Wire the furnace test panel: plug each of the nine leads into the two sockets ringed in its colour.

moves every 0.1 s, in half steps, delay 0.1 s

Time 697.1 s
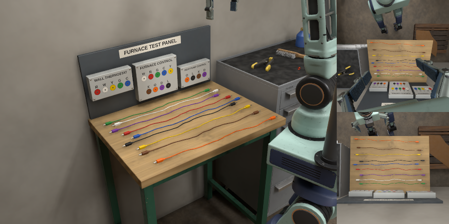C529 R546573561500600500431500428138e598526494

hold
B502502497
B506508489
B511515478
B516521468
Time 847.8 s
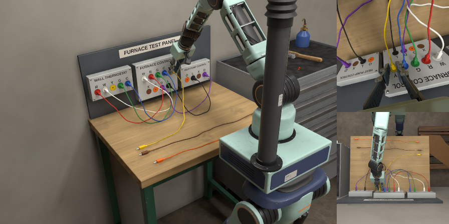C529 R500654637471582549414500449021e542549533

R507478481
R511462458500498500500
R503462429500484500500
R489478409500470500500
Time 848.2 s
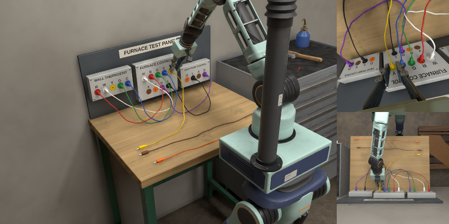C529 R501648628468582548417500444021e547542526

R478498405500464500500
R469514407500462500500
R466522410498462499500
R467522415497462501500
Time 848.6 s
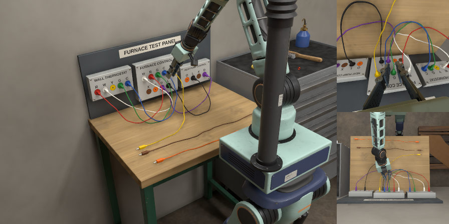C529 R495650608457582538435501424021e558536522

R468524418497462501500
R469524423499462502500e520500510
R468524420499460502500e514502511
R471524424500462500500e512506514
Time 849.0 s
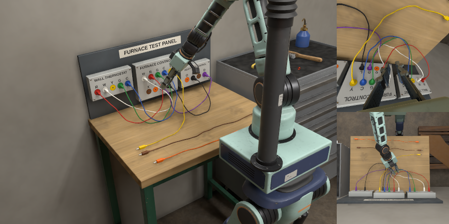C529 R487655590447582523460500408021e563536523

R471524424498462499500e510508518
R471524424498462499500e505510519
R471526424500462500500e500512519
R471526424500462500500
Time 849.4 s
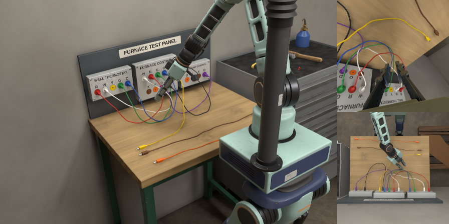C529 R481660573443582508487501401021e564538527

R470528422497462501500
R470530422499462502500
R469534419500462500500
R469536416500462500500
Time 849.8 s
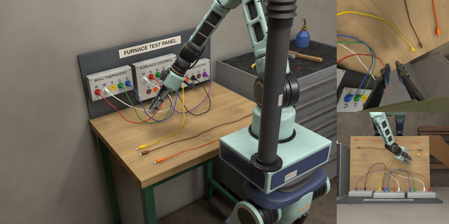C529 R474667555444582491517500401021e561542533

R469538416500464500500
R470542417500466500500
R474544426500470500500
R481538442498478499500
